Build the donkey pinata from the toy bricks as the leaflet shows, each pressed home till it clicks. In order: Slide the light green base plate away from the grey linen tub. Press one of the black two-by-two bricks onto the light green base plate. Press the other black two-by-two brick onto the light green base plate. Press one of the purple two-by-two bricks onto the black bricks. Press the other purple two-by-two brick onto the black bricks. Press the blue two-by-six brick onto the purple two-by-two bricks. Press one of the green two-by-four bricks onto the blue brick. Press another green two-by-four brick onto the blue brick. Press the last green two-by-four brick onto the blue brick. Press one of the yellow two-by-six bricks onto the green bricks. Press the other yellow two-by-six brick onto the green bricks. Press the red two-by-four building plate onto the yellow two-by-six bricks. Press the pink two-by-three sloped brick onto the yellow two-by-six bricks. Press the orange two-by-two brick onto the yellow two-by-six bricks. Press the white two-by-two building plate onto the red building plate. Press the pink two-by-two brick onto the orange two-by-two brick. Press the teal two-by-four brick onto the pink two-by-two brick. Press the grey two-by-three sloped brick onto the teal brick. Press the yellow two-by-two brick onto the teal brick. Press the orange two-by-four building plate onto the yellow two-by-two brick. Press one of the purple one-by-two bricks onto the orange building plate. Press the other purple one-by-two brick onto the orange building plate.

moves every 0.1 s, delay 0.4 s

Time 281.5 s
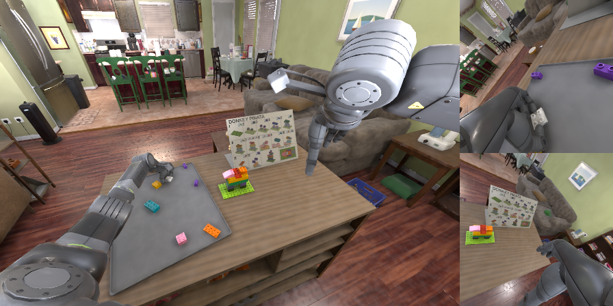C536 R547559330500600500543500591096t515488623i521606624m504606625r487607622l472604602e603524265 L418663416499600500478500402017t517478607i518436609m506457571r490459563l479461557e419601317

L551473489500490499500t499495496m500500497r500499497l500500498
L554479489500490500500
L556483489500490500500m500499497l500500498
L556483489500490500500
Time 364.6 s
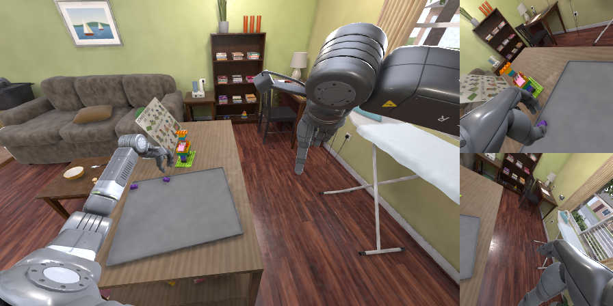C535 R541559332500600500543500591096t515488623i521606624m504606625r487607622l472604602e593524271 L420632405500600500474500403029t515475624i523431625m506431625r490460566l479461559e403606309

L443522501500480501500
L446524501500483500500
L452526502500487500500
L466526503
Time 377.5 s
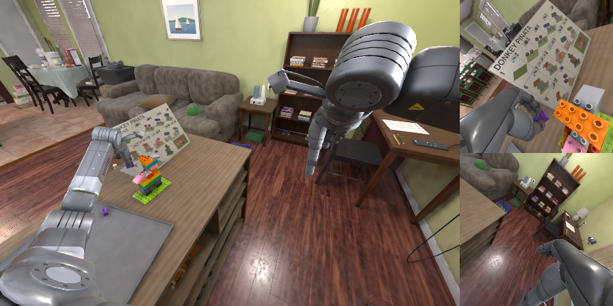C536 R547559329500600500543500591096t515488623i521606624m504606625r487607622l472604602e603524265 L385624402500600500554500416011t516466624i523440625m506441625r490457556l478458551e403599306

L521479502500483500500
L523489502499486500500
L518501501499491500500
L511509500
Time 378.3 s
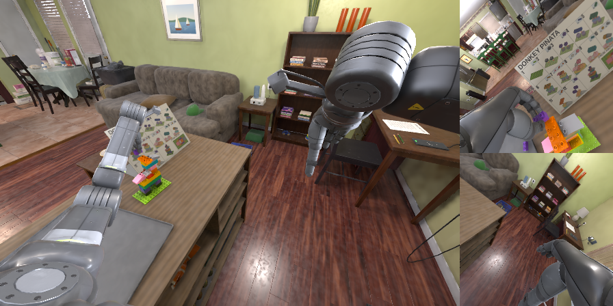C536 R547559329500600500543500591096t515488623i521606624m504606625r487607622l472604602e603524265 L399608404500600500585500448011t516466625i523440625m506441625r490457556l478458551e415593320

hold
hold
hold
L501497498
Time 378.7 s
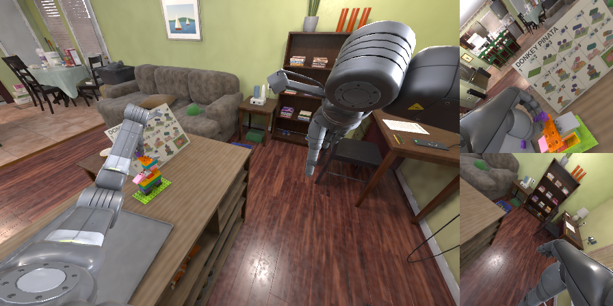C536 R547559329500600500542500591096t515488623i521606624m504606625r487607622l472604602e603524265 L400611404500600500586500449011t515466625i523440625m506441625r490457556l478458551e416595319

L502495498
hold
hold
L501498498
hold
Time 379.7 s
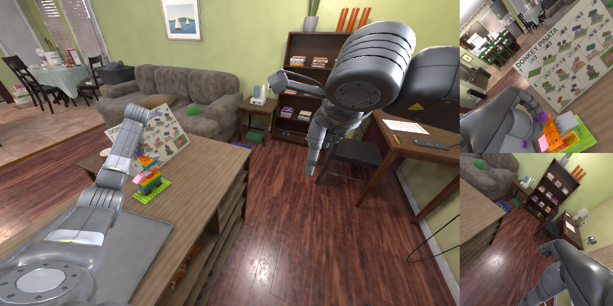C536 R547559329500600500542500591096t515488623i521606624m504606625r487607622l472604602e603524265 L400610404500600500586500448011t515466625i523440625m506441625r490457556l478458551e416594319

L501502498
L501501498
L501500499
hold
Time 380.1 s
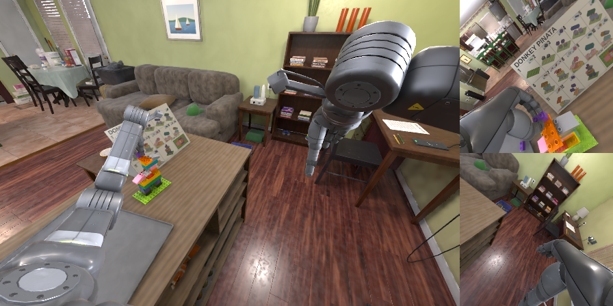C536 R547559329500600500542500591096t515488623i521606624m504606625r487607622l472604602e603524265 L399612404500600500585500447011t515466625i523440625m506441625r490457556l478458551e416595318

hold
L501501498t502477491i499512495m500511495
L501502498t502476490i498513495
L501503499i498513495m500512495
L501504499t502476490
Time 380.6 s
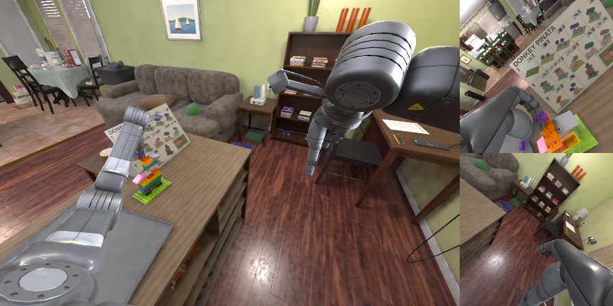C536 R547559329500600500542500591096t515488623i521606624m504606625r487607622l472604602e603524265 L399613404500600500585500447011t515466625i523440625m506441625r490457556l478458551e416596318

L501505499
hold
hold
hold
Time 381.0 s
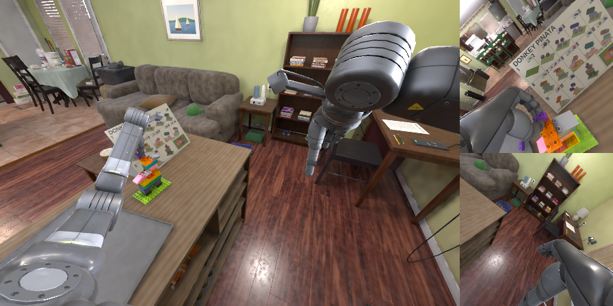C536 R547559330500600500543500591096t515488623i521606624m504606625r487607622l472604602e603524265 L399613405500600500585500447010t515466624i523441625m507441625r490457556l478458551e416596318

hold
L501501499
hold
L500500499
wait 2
L501499498t501487496i499507498m499506497
Lt500499500i500501500m500501500
Lt500501500i500499500m500499500
L500498498t500502500i500498500m500499500
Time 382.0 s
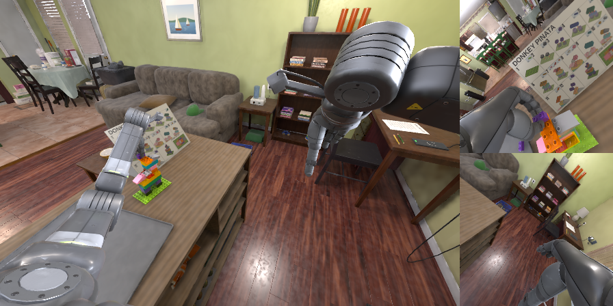C536 R547559330500600500542500591096t515488623i521606624m504606625r487607622l472604602e603524265 L399614404500600500585500447011t515466624i523440625m507440625r490457556l478458551e416596318

L500497498t500502500i500498500m500498500
L500494499t500502500i500497500m500497500
L501490499t500508500i500492500m500491500r500502504l500502502
L500485496t500510500i500490500m500489500l501502503
L499481487500497500500r500502507l501502505
L496479477501493500500l500500504
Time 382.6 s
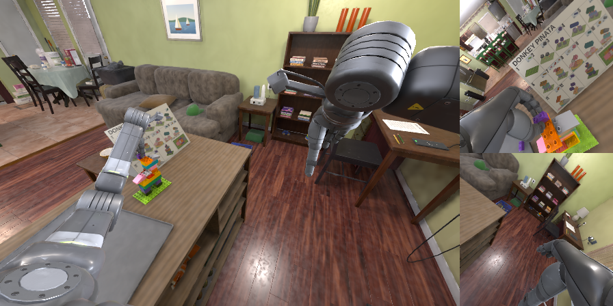C536 R547559329500600500542500591096t515488623i521606624m504606625r487607622l472604602e603524265 L399614404500600500585500447016t515469625i523438625m507438626r490457556l478458551e416596318

L495489470500487500500l500500503
L494502468500483500500r500500502
L495514469500481500500r500500502l500500502
L495518471500481500500r500500502
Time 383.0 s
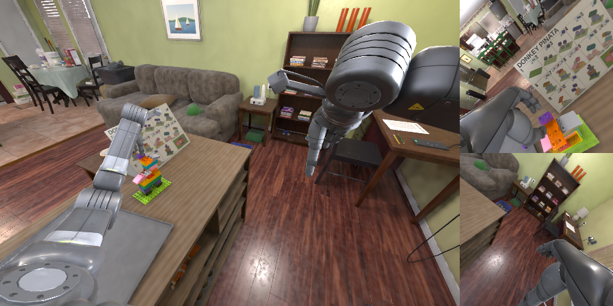C536 R547559329500600500542500591096t515488623i521606624m504606625r487607622l472604602e603524265 L399608402500600500586500449035t515478625i523428625m507428626r490459561l479461555e415595318

L496516477500483500500
L496511483500486500500r500500501l501500501e525521499
L496510484499488500500e538524502
L495514482499488500500e535522500
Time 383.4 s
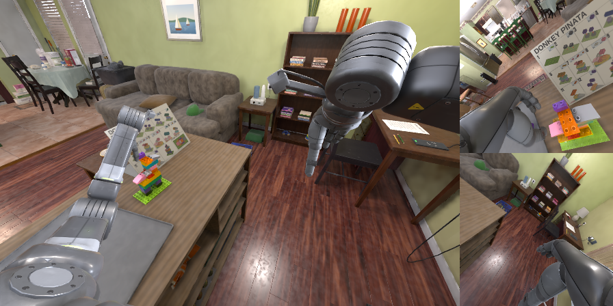C536 R547559329500600500542500591096t515488623i521606624m504606625r487607622l472604602e603524265 L397610390500600501595500469037t515479625i523428625m507427626r490459564l478460558e413599314

L491517479499485501500e525518496
L488520477499482501500e520516495
L485522477499480500500e517513496
L483521479500480500500e516509497
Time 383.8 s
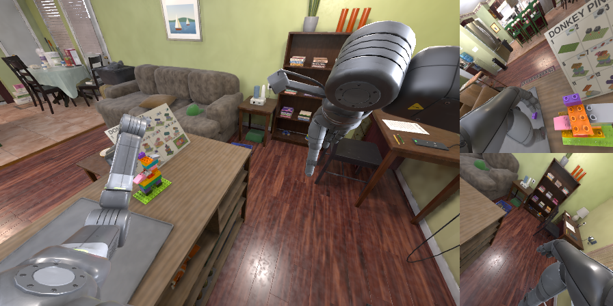C536 R547559330500600500542500591096t515488623i521606624m504606625r487607622l472604602e603524265 L395615383501600501599500487037t515479625i523428625m507427626r490459566l479460559e420607312

L481521481500480500500e519506500
L480520483500480501500e520502504
L478520485500480501500e518498508
L476520486500480500500e515494511
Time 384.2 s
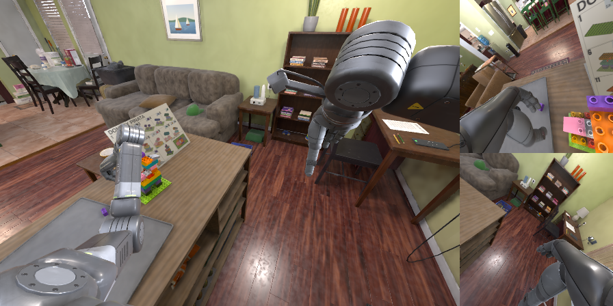C536 R547559329500600500543500591096t515488623i521606624m504606625r487607622l472604602e603524265 L390623375500600500599500512037t515479625i523428625m507427626r490459566l479460559e428613311

L475520487500480500500e511490513
L476520488500480500500e506487514
L476520489500481501500e498486512
L477522489500481501500
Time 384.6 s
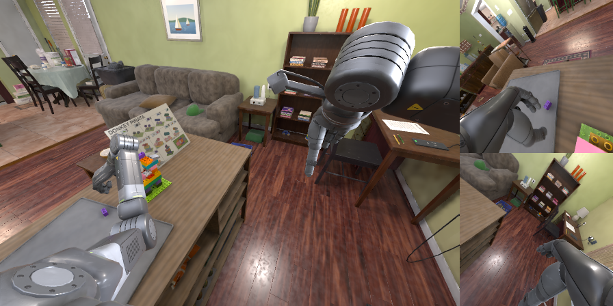C536 R547559330500600500542500591096t515488623i521606624m504606625r487607622l472604602e603524265 L381632369500600500593500538037t515479625i523428625m507427626r490459566l479460559e436615312

L477524489500483501500
L481524491500487500500
L488522494
L495515497500498500500
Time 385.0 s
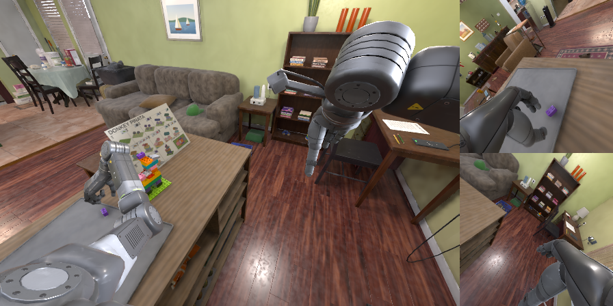C536 R547559330500600500542500591096t515488623i521606624m504606625r487607622l472604602e603524265 L372641365500600500579499561037t515479625i523428625m507427626r490459566l479460559e438610317

L498507497
hold
hold
L501499499
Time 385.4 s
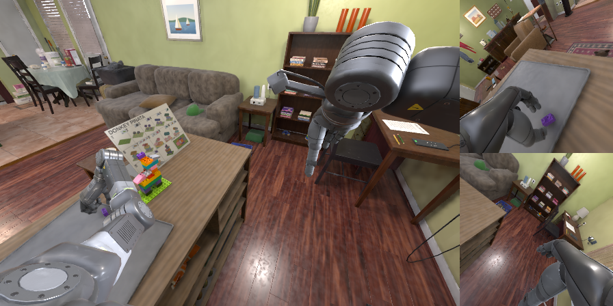C536 R547559329500600500542500591096t515488623i521606624m504606625r487607622l472604602e603524265 L366651362501600500569500572037t515479625i523428625m507427626r490459566l479460559e433607318

L501500499t500497500i500502500m499503500
L501506500t500494500i500505500m499506500
L500514500
L500516499t500495500i500505500m500506500
L500513499t500495500i500505500m500506500
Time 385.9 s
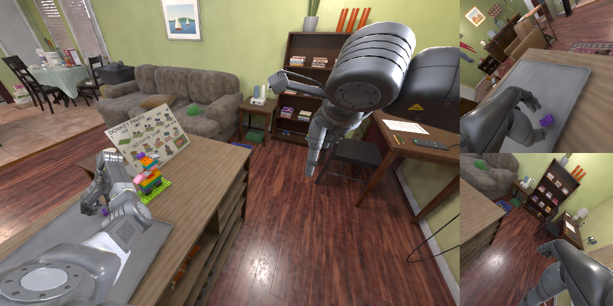C536 R547559330500600500542500591096t515488623i521606624m504606625r487607622l472604602e603524265 L365652362500600500569500572037t515479625i523428625m507427626r490459566l479460559e432607317

L500507499t500495500i500505500m500506500
Lt500495500i500505500m500506500
Lt500495500i500505500m500506500
Lt500495500i500505500m500506500
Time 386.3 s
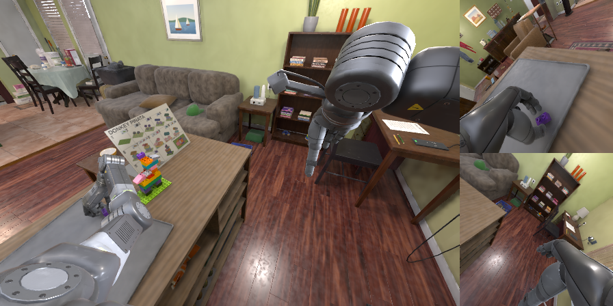C536 R547559330500600500542500591096t515488623i521606624m504606625r487607622l472604602e603524265 L365657362500600500569500572026t515473625i523433625m506433626r490459566l479460559e431607317

Lt500500499i500506500m500501500
L501497499t500495498i500502499m500503498
L502491499t501488496i499504498m500505497r500500498l500500499
L503482501t502480494i499505497m500508496r500500497l500500497
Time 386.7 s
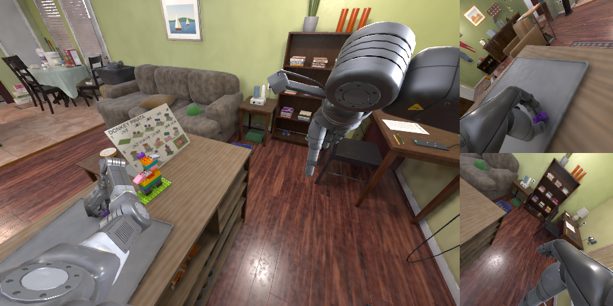C536 R547559330500600500542500591096t515488623i521606624m504606625r487607622l472604602e603524265 L365659362500600500569500572014t515468625i523439626m506440626r490459566l479460559e431607317

L509471505500504501500i499507497m500508496
L515464510500508500500i499508497m499509496r500500497
L520464513500514500500r500500497l501499498
L520468514500518500500l501499498
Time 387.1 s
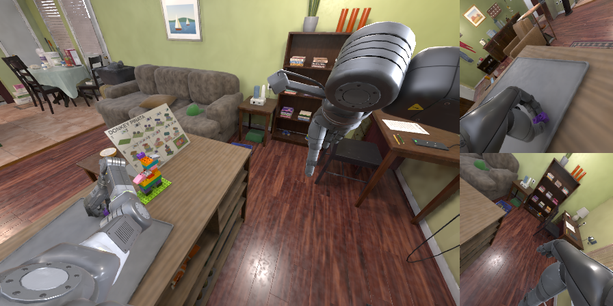C536 R547559330500600500543500591096t515488623i521606624m504606625r487607622l472604602e603524265 L365658362500600500569500572012t515468624i524441625m506442626r490459565l479460559e431607317

L521472514500521500500r500500497l501499498
L521473515500521500500l500500498
L522474516500521500500r500499497l500500498
L523474516500521500500
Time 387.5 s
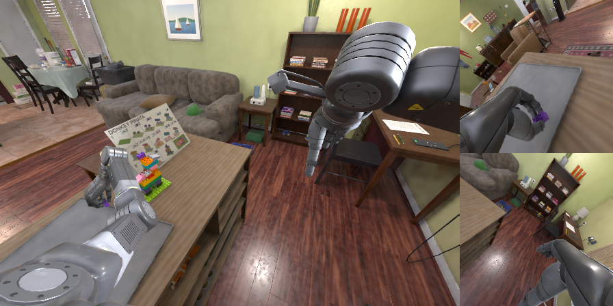C536 R547559330500600500543500591096t515488623i521606624m504606625r487607622l472604602e603524265 L370646366500600500576500565011t515466624i524440625m506441626r490459562l479460556e435608318

L523474516501522500500r500499498l500499498
L523474516501522500500
L522474516500521500500r499499498
L522475516500521500500
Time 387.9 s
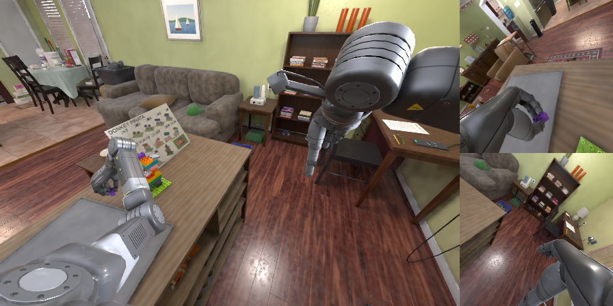C536 R547559329500600500543500591096t515488623i521606624m504606625r487607622l472604602e603524265 L378636372500600500591500541011t515467624i524440625m506441626r490459559l479459553e441610318

L522475516500521500500
L523474516500521500500
L523474516500521500500
L523474516501521500500
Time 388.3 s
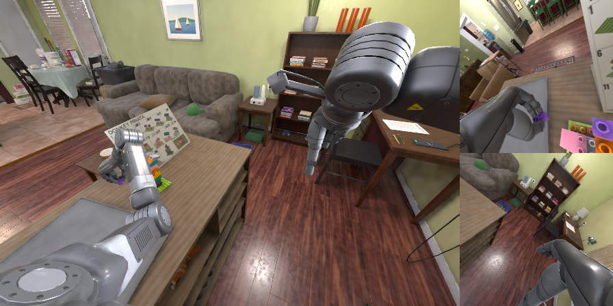C536 R547559329500600500543500591096t515488623i521606624m504606625r487607622l472604602e603524265 L386626379500600500599500513011t515467624i524440625m506441626r490458557l479459551e445610318

L523475516501521499500
L523475516500521499500
L524476517500520500500
L525478518500517500500
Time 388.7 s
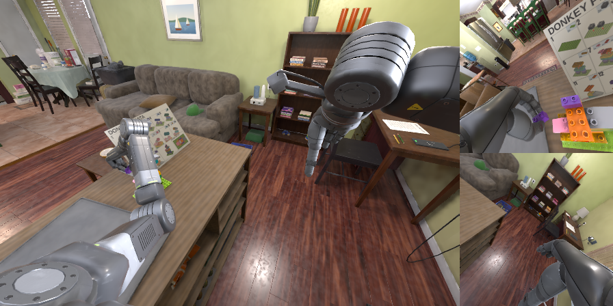C536 R547559329500600500543500591096t515488623i521606624m504606625r487607622l472604602e603524265 L395617386499600500599501484011t515467624i524440625m506441626r490458556l478458551e448608320

L521488515501511500500
L515500510
L508505504500501500500
hold
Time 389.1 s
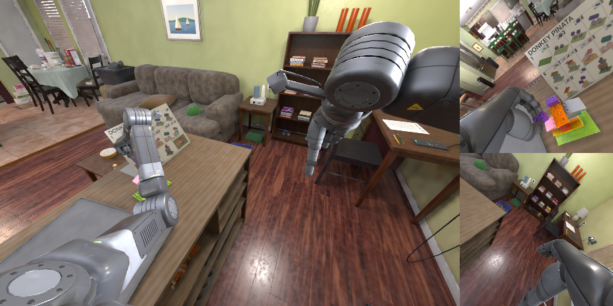C536 R547559329500600500543500591096t515488623i521606624m504606625r487607622l472604602e603524265 L404608393500600500590500457011t515467624i524440625m506441626r490458556l478458551e450605323

hold
L500498498501500500500
hold
hold
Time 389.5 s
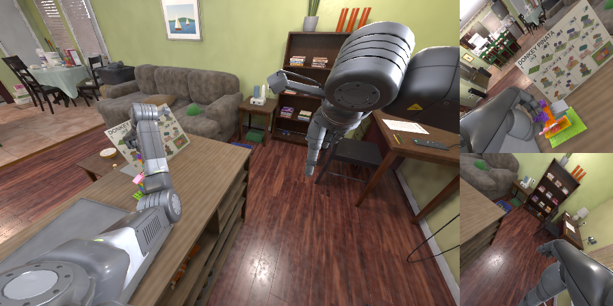C536 R546559329500600500543500591096t515488623i521606624m504606625r487607622l472604602e603524265 L410606398500600500586500449011t515467624i524440625m506441626r490458556l478458551e452603324

L500500499500503500500
L499503499500506500500
L498507498
L499510498500502500500
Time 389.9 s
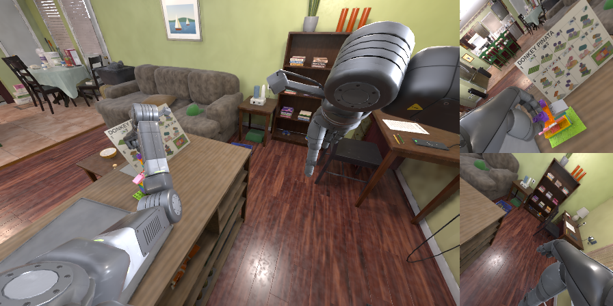C536 R546559329500600500542500591096t515488623i521606624m504606625r487607622l472604602e603524265 L410606398500600500586500448011t515466624i524440625m506441626r490458556l478458551e452603324

L500513498
L501512499
L501509499
L501504499
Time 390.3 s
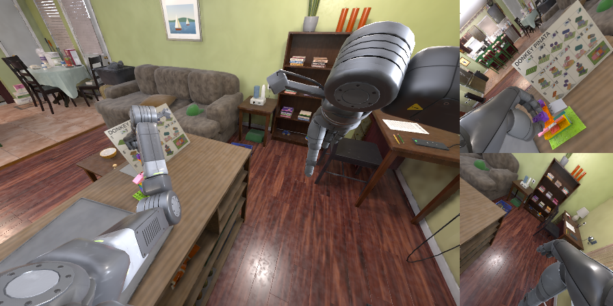C536 R546559329500600500542500591096t515488623i521606624m504606625r487607622l472604602e603524265 L410608398500600500583500444011t515466624i524440625m506441626r490458556l478458551e451604323

hold
hold
L500501498t502480493i498510497m500510495r500499500
L500502498t502476491i498512496m500512494
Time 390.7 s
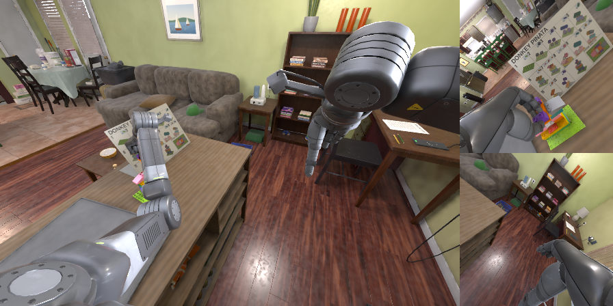C536 R546559329500600500542500591096t515488623i521606624m504606625r487607622l472604602e603524265 L410613398500600500583500444011t515466624i524440625m506441626r490458556l478458551e451607321

L501503499t502475490m500513494
L501504499
L501504499
L501503499
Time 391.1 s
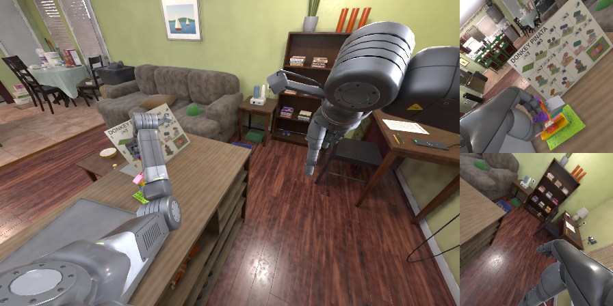C536 R546559329500600500543500591096t515488623i521606624m504606625r487607622l472604602e603524265 L410613398500600500583500444010t515466624i524441625m506442625r490457556l478458551e451607321

L501503499
hold
hold
L500501499
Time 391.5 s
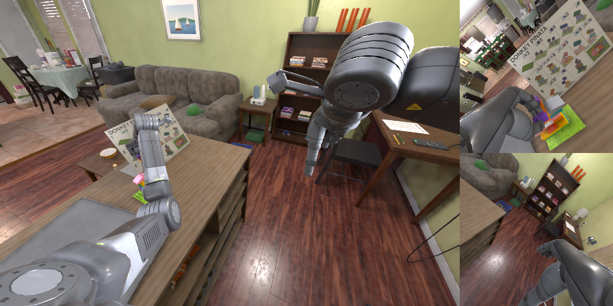C536 R546559330500600500542500591096t515488623i521606624m504606625r487607622l472604602e603524266 L410614399500600500583501444010t515466624i524441625m508442625r490457556l478458551e451607321

hold
L500500498
hold
L501500498
hold
Lt503475490
hold
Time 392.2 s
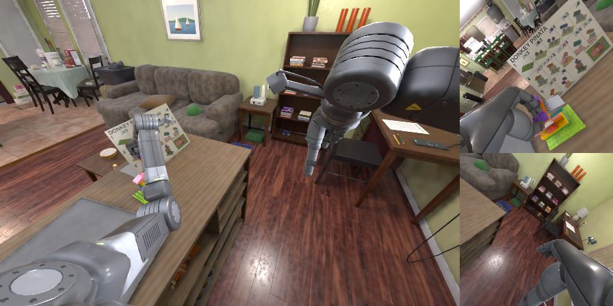C536 R546559330500600500542500591096t515488623i521606624m504606625r487607622l472604602e602524266 L409614399500600500583501444010t516466624i524441625m508442625r490457556l478458551e451607321

Lt501487496i499506498m499507497
L501499498t499500500i500501500m500501500
Lt500501500i500499500m500499500
Lt500501500i500498500m500498500
L501498499t500501500i500497500m500498500
L500496499t500502500i500497500m500497500
L500492499t500508500i500492500m500491500r500502503l500501501
L500487498t500509500i500492500m499490500r500503504l500502505
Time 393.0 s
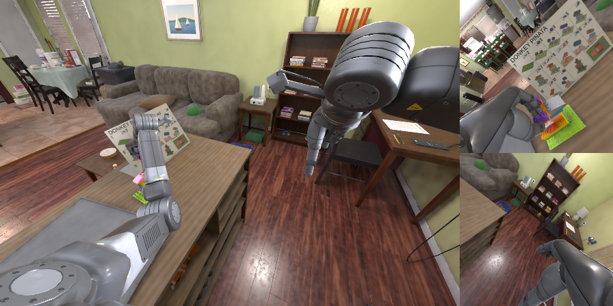C536 R546559330500600500542500591096t515488623i521606624m504606625r487607622l472604602e603524265 L410614398500600500583500444013t516468625i524440625m508441626r490457556l478458551e451607321

L498478493t500506500r500501505l500501504
L495468486r500501503l500501503
L489464474r500500502l500500502
L483467462r500500502
